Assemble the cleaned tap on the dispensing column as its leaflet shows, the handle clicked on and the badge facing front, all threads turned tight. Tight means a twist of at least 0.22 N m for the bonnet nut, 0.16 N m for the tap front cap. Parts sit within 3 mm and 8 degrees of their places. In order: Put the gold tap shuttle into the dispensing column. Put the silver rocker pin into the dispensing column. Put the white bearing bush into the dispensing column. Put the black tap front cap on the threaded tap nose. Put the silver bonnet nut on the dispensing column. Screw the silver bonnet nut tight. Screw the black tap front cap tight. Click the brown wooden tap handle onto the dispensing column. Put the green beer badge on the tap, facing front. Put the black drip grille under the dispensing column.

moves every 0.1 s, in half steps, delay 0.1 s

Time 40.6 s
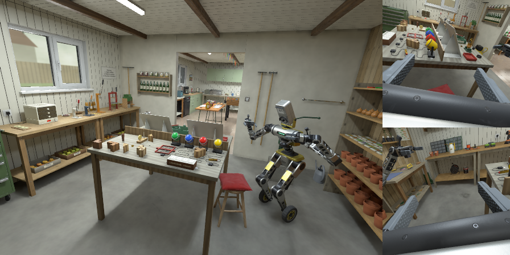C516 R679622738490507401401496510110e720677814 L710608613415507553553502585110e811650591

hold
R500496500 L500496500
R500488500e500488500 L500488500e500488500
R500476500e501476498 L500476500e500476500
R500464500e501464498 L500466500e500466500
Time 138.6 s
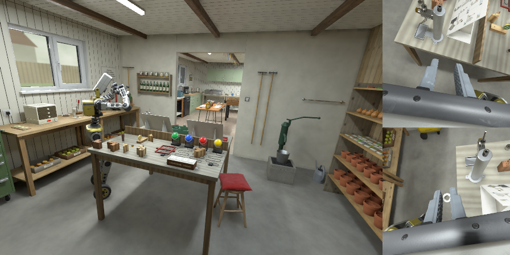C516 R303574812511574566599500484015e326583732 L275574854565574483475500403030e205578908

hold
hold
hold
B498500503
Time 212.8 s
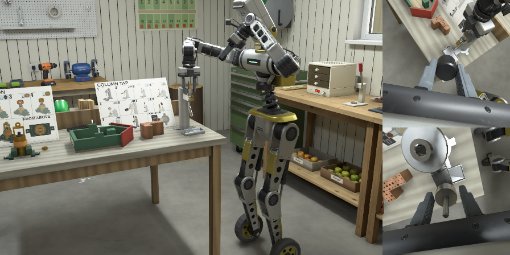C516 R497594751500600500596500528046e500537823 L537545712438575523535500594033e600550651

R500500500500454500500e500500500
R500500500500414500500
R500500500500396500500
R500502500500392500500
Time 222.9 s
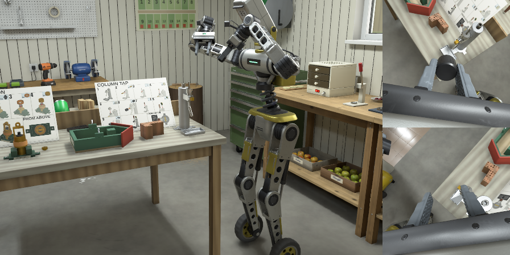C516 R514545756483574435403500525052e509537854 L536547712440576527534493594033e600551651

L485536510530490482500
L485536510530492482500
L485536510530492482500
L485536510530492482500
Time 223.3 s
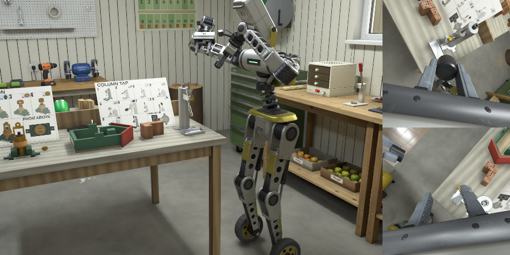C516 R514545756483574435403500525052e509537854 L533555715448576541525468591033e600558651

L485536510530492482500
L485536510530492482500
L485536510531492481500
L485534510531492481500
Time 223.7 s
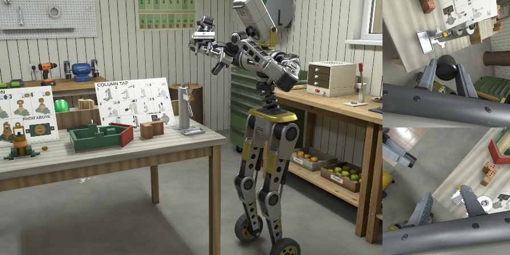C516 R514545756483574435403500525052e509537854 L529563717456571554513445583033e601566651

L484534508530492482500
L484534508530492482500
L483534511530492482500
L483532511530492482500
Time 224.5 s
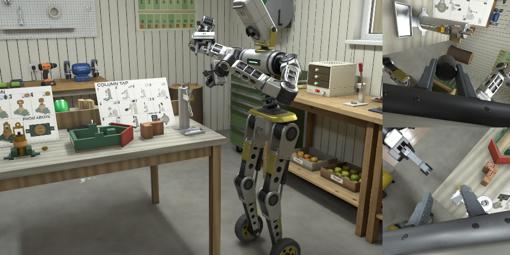C516 R514545756483574435403500525052e509537854 L522578721465551578485414549033e602581654

L482532509530492482500
L483532507530492482500
L483532507530492482500
L481532507530492482500
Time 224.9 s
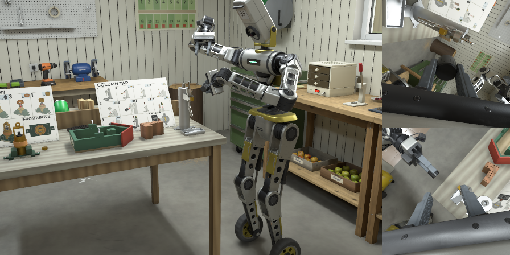C516 R514545756483574435403500525052e509537854 L518585723466537586470409527033e603588657

L481532507530492482500
L481532507530492482500
L481532505530492482500
L481532505530492482500
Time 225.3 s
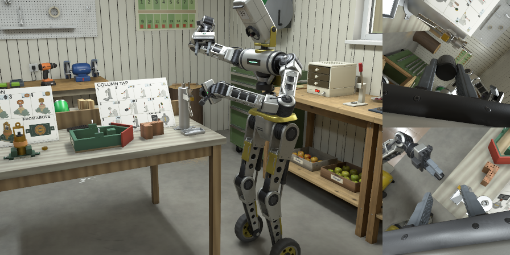C516 R514545756483574435403500525052e509537854 L514592724465521591456410504033e603596661

L481532505530492482500
L481530505530492482500
L484524504524492484500
L488518502517494489500
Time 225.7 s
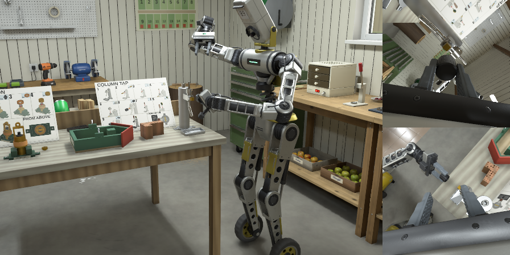C516 R514545756483574435403500525052e509537854 L510599725461505592445419482033e603603667

L494510502
hold
L500500500500500500500
hold
L498500505
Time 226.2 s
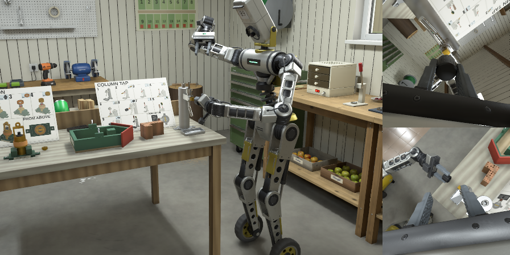C516 R514545756483574435403500525052e509537854 L508602726459500591442423474033e603606669

L489500526
L479500545
L479500545
L484500536
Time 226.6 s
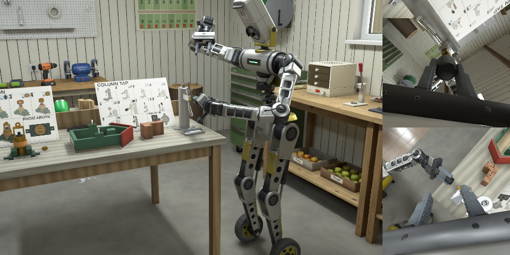C516 R514545756483574435403500525052e509537854 L506602731459500591441423474033e600606671

L489498526
L491500521
L491500521
L491500521
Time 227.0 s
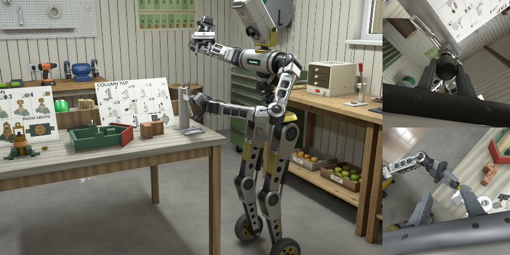C516 R514545756483574435403500525052e509537854 L503602737459500591441423474033e596607673

L490500519
L492500518
L493500520
L492500518
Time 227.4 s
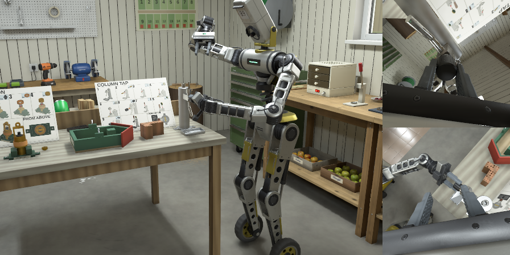C516 R514545756483574435403500525052e509537854 L501602742459500591441423474033e594607675

L494500511
hold
R498500501
hold
L496500506498500505500
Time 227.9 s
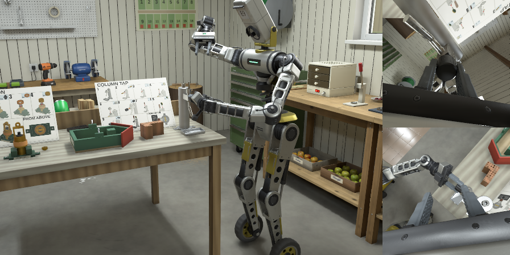C516 R514545756483574435403500525052e509537854 L500602744459500591441423474033e593608676

L496500506483500539500
L496500506467500575500
L496500506459500593500
L496500506458500596500
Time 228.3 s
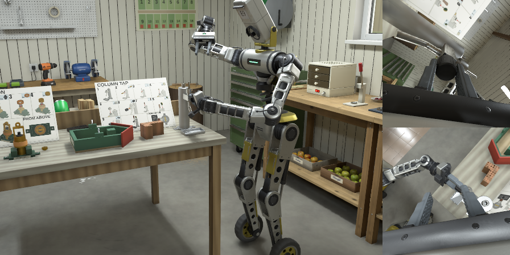C516 R514545756483574435403500525052e509537854 L500602744459500591474404488033e593609678

L496502506458500596500
L497502508458500596500
L496502506458500596500
L496502506458500596500
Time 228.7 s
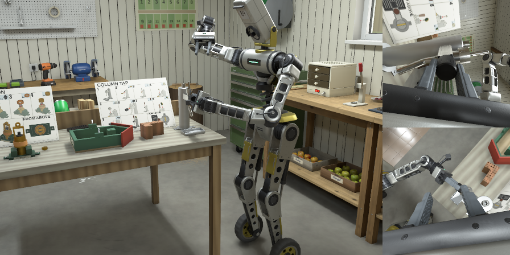C516 R514545756483574435403500525052e509537854 L500602744459500591543412520033e593613682

L496502506458500596500
L496502506458500596500
L496502506458502596500
L496502506458502596500
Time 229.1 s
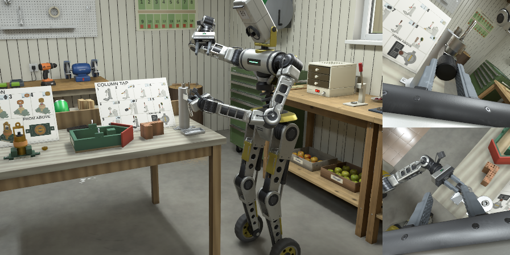C516 R514545756483574435403500525052e509537854 L500602744459500591587471540033e593615686

L496502506458500596500
L496502506458500596500
L496502506458502596500
L496502506458502596500
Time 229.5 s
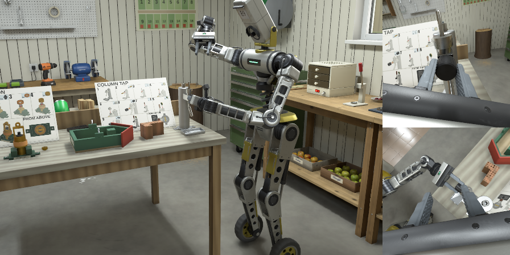C516 R514545756483574435403500525052e509537854 L500602744459500591580547537033e593617690

L494502507458500596500
L494502507458500596500e494508524
L494502507458500596500e494508524
L494502507459500589500e495506519
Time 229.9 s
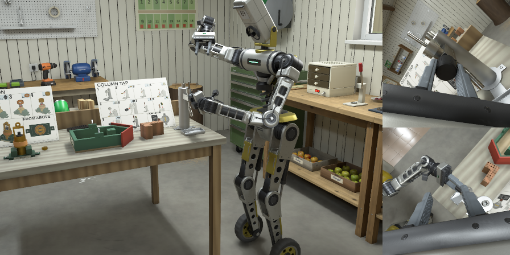C516 R515545756483574435403500525052e509537854 L500602744459500591527595512033e593619693

L494502507474500555500
L494502507491500521500
hold
hold
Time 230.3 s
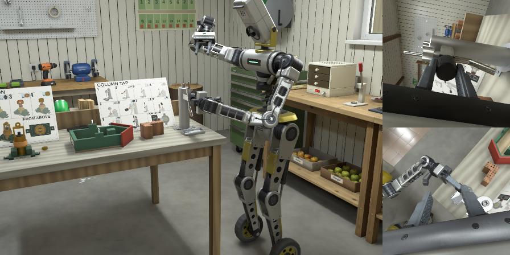C516 R515545756483574435403500525052e509537854 L500602744459500591494600497033e593620695

L494502507500500500511
hold
hold
hold
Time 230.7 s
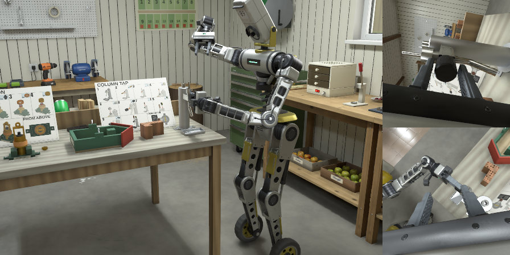C516 R514545756483574435403500525052e509537854 L499602745459500591494600497044e592620696

L503500497504500494500
L501500497519500460500
L501500497533500425500
L501500497539500408500
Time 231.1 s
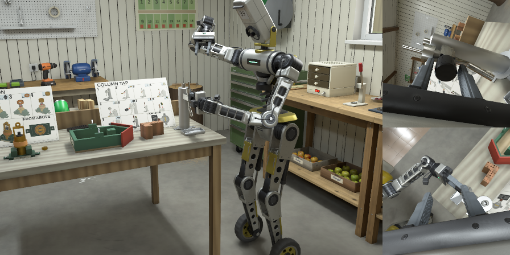C516 R514545756483574435403500525052e509537854 L500602745459499591514599507044e592620695

L501500497542500404500
L502500499543500406500
L499500498543500406500
L499500498543500406500
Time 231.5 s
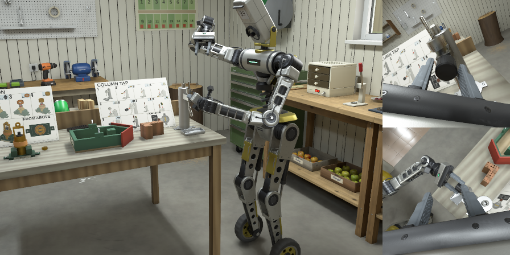C516 R514545756483574435403500525052e509537854 L500602744459500591573559533044e593618692

L501500497542500404500
L502500499542500404500e502494489
L502500499543500406500
L500500500543500406500
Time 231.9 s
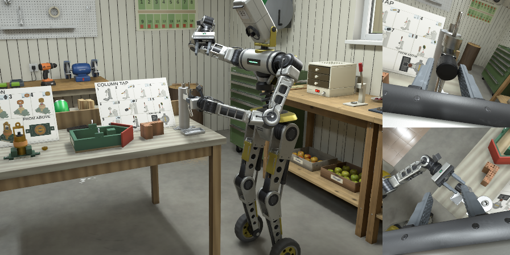C516 R514545756483574435403500525052e509537854 L500602744459500591590485540044e593616688

L499500498543500406500
L500500500542500404500
L500500500542500404500
L500500500543500406500
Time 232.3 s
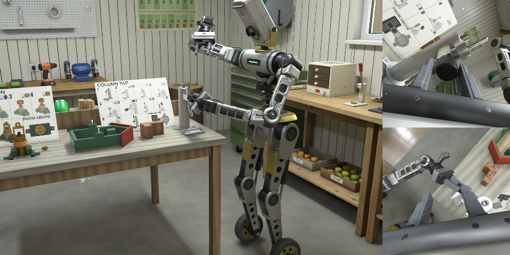C516 R514545756483574435403500525052e509537854 L500602744459500591554419524044e593614684

L500500500543500406500
L500500500540500405500
L500500500542500404500
L500500500543500406500
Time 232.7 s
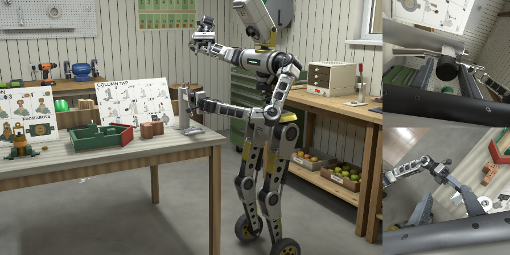C516 R514545756483574435403500525052e509537854 L500602744459500591486401494044e593611680

L500500500543500406500
L499500498543500406500
L500500500543502406500e496484484
L500500500542502404500
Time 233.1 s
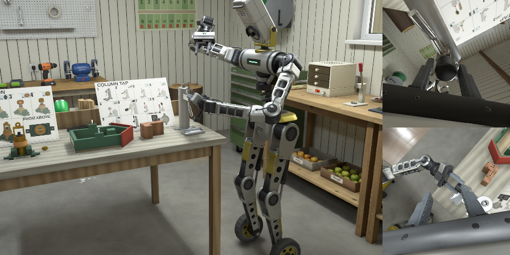C516 R514545756483574435403500525052e509537854 L500602744459499591427441466044e592607675

L500500500540500405500
L500500500541500407500
L500500500543500406500
L500500500543500406500
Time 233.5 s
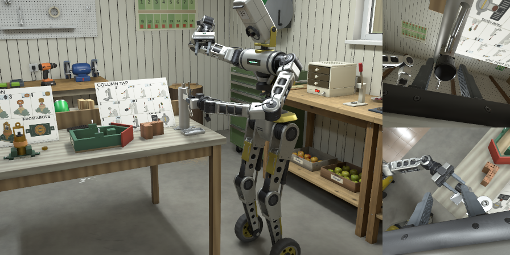C516 R514545756483574435403500525052e509537854 L500602744459500591410515459044e591602671

L500500500543500406500
L502500499542502404500
L500500500542502404500
L500500500541500407500e494478490
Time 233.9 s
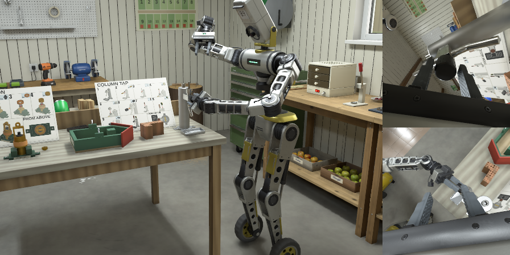C516 R514545756483574435403500525052e509537854 L500602744459500591446581476044e590596667

L500500500539500414500e490470487
L500500500524500446500
L499500498507500480500
hold
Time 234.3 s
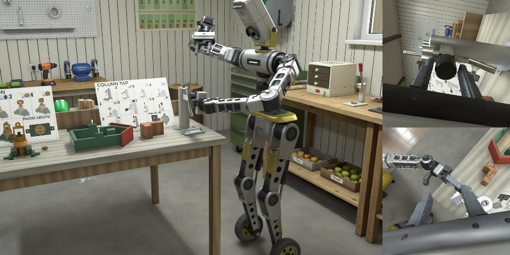C516 R514545756483574435403500525052e509537854 L500602744459500591494600497044e588590665

hold
L500500500501500502460
L500500500501500502460
L500500500500500500461
hold
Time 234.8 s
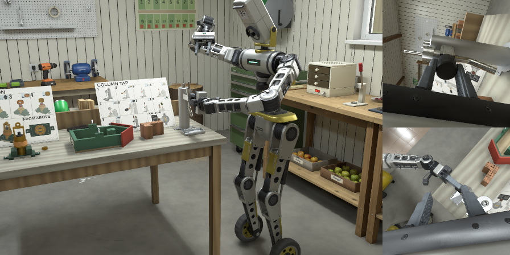C516 R514545756483574435403500525052e509537854 L500602744459499591494600498033e588590665

L500502500497500508500
L501502502481500540500
L501502502465500576500
L501502502458500591500
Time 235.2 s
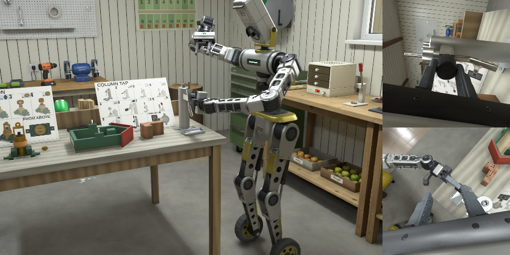C516 R514545756483574435403500525052e509537854 L500602744459500591481598492033e588591665

L501502502457500594500
L498504501458500596500
L498504501458500596500
L498504501458500596500
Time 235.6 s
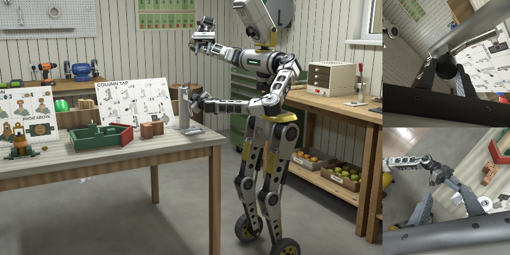C516 R514545756483574435403500525052e509537854 L500602744459500591424556466033e590596668

L498504501458500596500
L498504501458500596500
L498504501458500596500
L498504501458500596500
